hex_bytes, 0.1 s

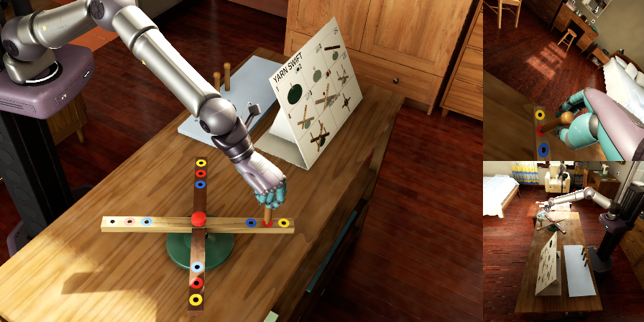R 75 815 717, 4 100 -1, 84 -4 -54, 8, tips 14 35 124, 24 60 125, 6 55 125, -10 43 56, -22 41 51. Camera 979, 1 69 72, 100 -2 0

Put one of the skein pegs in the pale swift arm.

8057FF839800800800FFF800800800800800800800800800800800800800800800
